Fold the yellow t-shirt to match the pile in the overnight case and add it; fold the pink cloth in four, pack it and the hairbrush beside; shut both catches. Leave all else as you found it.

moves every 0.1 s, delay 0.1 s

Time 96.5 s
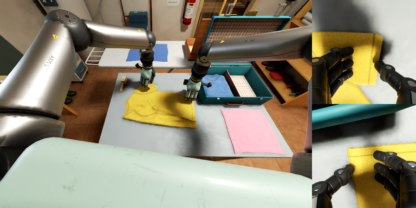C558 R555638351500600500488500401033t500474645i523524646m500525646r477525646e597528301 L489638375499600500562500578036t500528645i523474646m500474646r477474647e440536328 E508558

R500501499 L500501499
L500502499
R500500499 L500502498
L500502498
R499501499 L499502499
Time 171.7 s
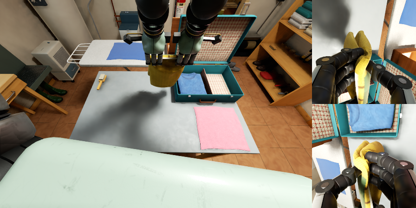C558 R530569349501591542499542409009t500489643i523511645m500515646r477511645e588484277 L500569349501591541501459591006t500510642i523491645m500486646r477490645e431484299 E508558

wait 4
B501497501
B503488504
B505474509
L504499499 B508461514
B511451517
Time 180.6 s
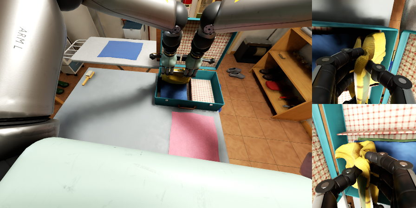C558 R548606367504596528488528405008t500489643i523511645m500515647r477511645e592508295 L519606371504596528512472595006t500510642i523491645m500486646r477490645e455508318 E508558

R498513487494500501500r500496499 L498512487494499500500
R498512487494500500500i500497499m500491498 L498512487494499500500
R498512488494500500500 L498513487494500501500
R498512488494500501500t500508497i500496499 L498513488494500501500
R499513487493500501500t500509497m500491497r500496499 L497513487494500501500
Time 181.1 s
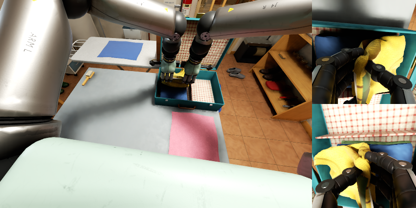C558 R547613361503598517488517402008t500489643i523511646m500515647r477511646e592512297 L519613364502599517512483598006t500509642i523491645m500486646r477490645e455512320 E508558

R499513487493500501500 L497513487493500501500
R498512488494500501500 L498512488493500501500
R498513487493500501500t500509496i500496498m500490496r500495498 L498513487493500501500
R498513487493500501500 L498513487493500500500t500494498
R498513488493500501500 L498512488493500500500
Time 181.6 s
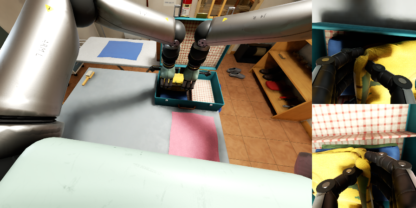C558 R547620354500600505488505401008t500490643i523510646m500515647r477511646e591516299 L518621358500600504512496599006t500509642i523491645m500486646r477489645e457517322 E508558

R498512489493499500500t500509496 L498511489493500501500
R498510490494499500500 L498510490494500501500
R499508492495500500500 L498508492496500500500i500503499r500504499
R500506493496500500500i500496499r500495498 L498506494497500500500
R500506494
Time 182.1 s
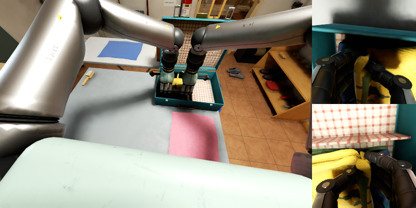C558 R546626349499600494488494401007t500490643i523509645m500515647r477511646e589520302 L517626353500600494512506599006t500509642i523491645m500485647r477489645e457521324 E508558

hold
L499504497
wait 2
R500503496 L499502497
R500501496 L499501497
R500500496 L499499497
R500499497m500490497 L499498497
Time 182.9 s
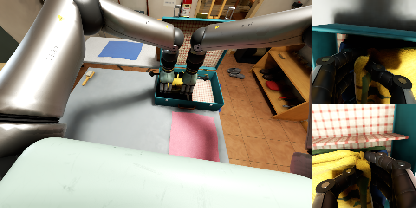C558 R546626349499600492489492401007t500490643i523509645m500515647r477510646e589520302 L517626352500600492512508599006t500509642i523491645m500485647r477490645e457522324 E508558

R500498497 L499497498
R500497498 L499496498
Lt500493497
hold
R500499499
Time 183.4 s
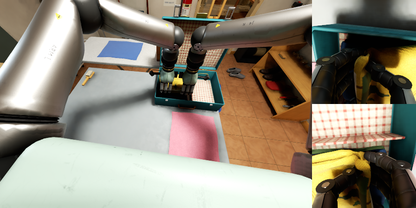C558 R546625348499600492489492401007t500490643i523509645m500514648r477510646e589519302 L517625352499600492512508599006t500509642i523491645m500485647r477490645e457521323 E508558

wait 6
R500500498 L498499498
R500499497499501500500 L498499497499500500500
R499499496 L499498496
R499499495498500501500 L499498495498500501500
R499498494498500501500 L498498494498500501500
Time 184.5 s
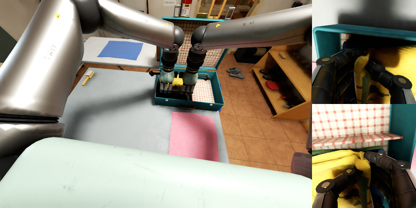C558 R546625347499600490488490401007t500490643i523509645m500514648r477510646e590519301 L517625351499600490512510599006t500509642i523491645m500485647r477490645e457521323 E508558

R499498494498501500500 L499498493498500500500
R499498494498500500500 L499497493498500500500
R499498494498500500500 L498498494498500500500
R500498495 L499499496498500500500
R500499496499500500500 L499499497
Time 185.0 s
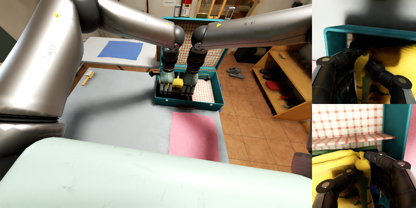C558 R545624345498599487488487402007t500490643i523509645m500515648r477510646e590519301 L516624348498599487512513598006t500509642i523491645m500485647r477490645e457520323 E508558

hold
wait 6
Rt500508497i500497499 L499499499
R500499500t500507498i500498499m500492497r500496499 L499499500
Rt500506498r500497499 L499499501
R500499501499500500500t500504499i500500499m500494498r500498500 L499499501499500500500t500496499i500501500m500506498r500502500
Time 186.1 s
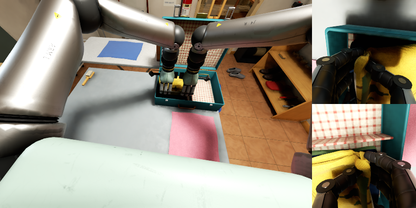C558 R546624344498599486488486402007t500490643i523509646m500515648r477510646e590519301 L516624348498599486512514598006t500509642i523491645m500485647r477490645e457521323 E508558

Rt500499500i500502500m500497498r500501500 Lt500503501i500497501m500502499r500498501
Rt500494501i500506501m500501499r500505500 L499500501t500508503i500494502m500499500r500495501
R499499500499500500500t500495501i500504501m500499499r500503500
Rt500492501i500507501m500502499r500506500 L500499500499500500500t500510502i500493501m500496500r500493500
R499500500t500495501i500503500m500501499r500503500 Lt500506501i500498500m500499500r500498500
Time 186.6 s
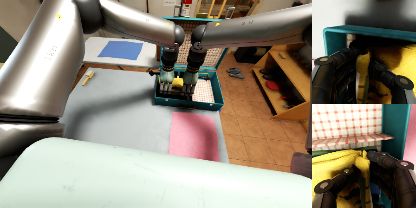C558 R546624345498599484488484402012t500485644i523514646m500515647r477514646e589519302 L516624349498599485512515598013t500515645i523486647m500484647r477485647e457521324 E508558

R500500500t500492501i500505500m500504499r500505500 Lt500509501i500496500m500496500r500496500
Rt500496500i500501500m500502500r500502500 L499499500t500505500i500499500m500499500r500499500
R500498499499500500500t500493500i500504500m500505500r500504500 Lt500508500i500495500m500496500r500496500
Rt500495500i500502500m500502500r500502500 L499499499499500501500t500505500i500498500m500499500r500498500
R499499500t500493500i500505500m500505500r500505500 Lt500507500i500495500m500496500r500495500
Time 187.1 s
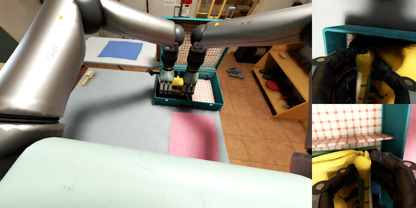C558 R546624345498599483488483402024t500477645i523519646m500519646r477519646e588520302 L516624349498599484512516598026t500524645i523481647m500480647r477481646e458521323 E508558

Rt500496500i500505500m500505500r500505500e495499501 L500499499t500507500i500495500m500495500r500495500e505498498
Rt500498500 Le505494497
Le506492496
R500499498499500500500t500499500i500502500m500502500r500502500 Lt500504500i500497500m500498500r500497500e506493496
R500498498498500500500i500502500r500502500 L499497499499500500500r500498500
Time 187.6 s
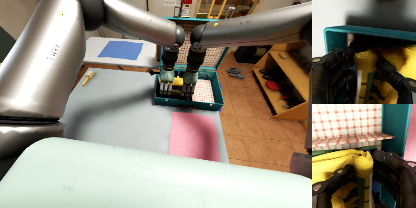C558 R546624346498599483488483402033t500473645i523524647m500525646r477524646e587519302 L516624349497599483512517598037t500530645i523476647m500475647r477476647e460519322 E508558

R499496498498500500500 L499495498498500500500
R499496499t500499500 L499496499498500500500t500501500
Lt500499500e506496497
R499498499t500499500i500501500m500501500r500501500 Lt500498500i500499500m500498500r500498500e508492495
R499494497499500501500t500498500i500502500m500502500r500502500 L499494497499500500500
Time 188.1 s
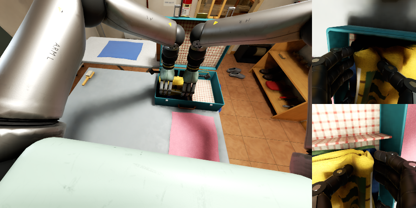C558 R546622345498598481488481403036t500472645i523526647m500526646r477526647e587518302 L516622349497598481512520597039t500532645i523474647m500474647r477474647e462516321 E508558

R499489496497500501500t500499500i500501500m500501500r500501500 L499489496497500500500t500499500i500498500m500497500r500498500
R499487496497500500500t500497500i500502500m500503500r500502500 L499487496497499500500i500498500r500498500
R499487496498500500500t500498500i500502500 L499487496
R499487496500500500500 L499487495501500500500
R500488495503500499500 L499487495503500500500
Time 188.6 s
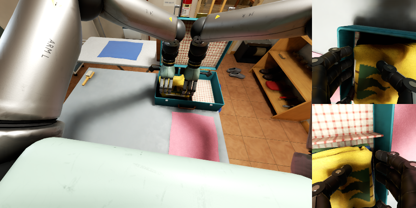C558 R545617344497597477488477403041t500470645i523528647m500529646r477528647e586516301 L516617347497597478511523597041t500531645i523471647m500471647r477471647e462512319 E508558

R500488495505500499500 L498488495505500499500
R500488495506500500500 L498489496506500499500
R500488496506500500500 L498489496505500499500
R500489496505500499500 L498489496505500500500e496489494
R500490496504500499500 L498489496505500500500
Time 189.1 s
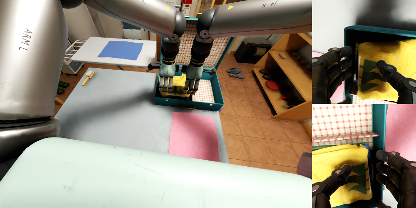C558 R546611342498599487488486402042t500470645i523529647m500529646r477529647e591512297 L515611346498599486512514598041t500531645i523471647m500471647r477471647e457507317 E508558

R500490496504500499500 L498491496504500499500
R500492497504500500500 L498493497503500499500
R500495498503500500500 L498495498502500500500
R500497498 L499497499
L500498499501500500500
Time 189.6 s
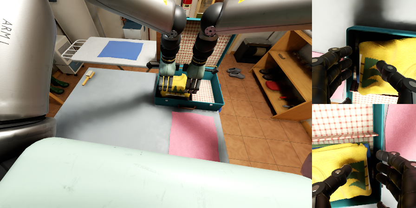C558 R546607341499600493488493401042t500470645i523529647m500529646r477529647e595508294 L515607345499600493512507599041t500531645i523471647m500471647r477471647e455502315 E508558

hold
hold
R499500501 L499501500
R499502503 L499503502
R499505504 L500505504
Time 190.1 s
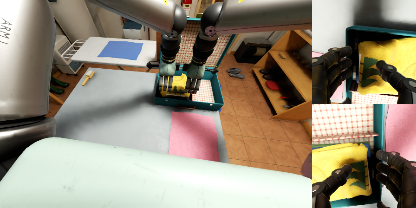C558 R546607342499600493488493401042t500470645i523529647m500529646r477529647e595508294 L515607345499600493512507599041t500531645i523471647m500471647r477471647e455502315 E508558

R499506505501500499500 L500506506501501500500
R499508507 L500507507
R498509507501500500500 L500509506501500499500
R498509505502500500500 L500510505
R499509505 L500509505501500500500
